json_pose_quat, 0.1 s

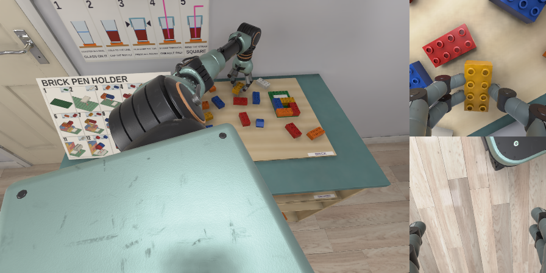R 249 -332 608, 0 0 -100, 34 94 0, 126, tips 0 -75 146, 12 74 147, -12 74 147. L 453 672 856, 0 0 -100, -60 80 0, 25, tips 0 21 145, 12 -21 146, -12 -21 146. Base. Head 71 55. Camera 76 69 1452, 19 53 -82, 94 -33 0
{"right": {"position": [0.249, -0.332, 0.608], "rotation": [0.001, -0.175, -0.985, 0.001], "gripper": 0.126, "thumb": [0.000, -0.075, 0.146], "index": [0.012, 0.074, 0.147], "middle": [-0.012, 0.074, 0.147]}, "left": {"position": [0.453, 0.672, 0.856], "rotation": [0.000, -0.317, 0.948, 0.002], "gripper": 0.025, "thumb": [0.000, 0.021, 0.145], "index": [0.012, -0.021, 0.146], "middle": [-0.012, -0.021, 0.146]}, "base": [0.000, 0.000, 0.000], "head": [1.235, 0.968]}

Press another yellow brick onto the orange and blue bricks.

{"left": {"position": [0.463, 0.657, 0.879], "rotation": [0.000, -0.346, 0.938, 0.001], "gripper": 0.010, "thumb": [0.000, -0.011, 0.128], "index": [0.012, 0.005, 0.135], "middle": [-0.012, 0.005, 0.135]}}
